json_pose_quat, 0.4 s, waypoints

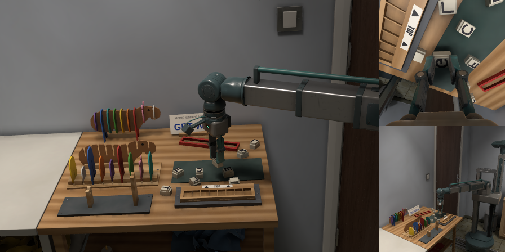R 688 -328 88, 0 -1 -100, 46 -89 1, 24. Camera 765 1056 891, 0 -89 -45, -100 4 -7
{"arm": {"position": [0.688, -0.328, 0.088], "rotation": [0.004, 0.971, 0.237, -0.002], "gripper": 0.024}}

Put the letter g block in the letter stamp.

{"arm": {"position": [0.618, -0.225, 0.086], "rotation": [0.001, 1.000, -0.017, -0.001], "gripper": 0.000}}
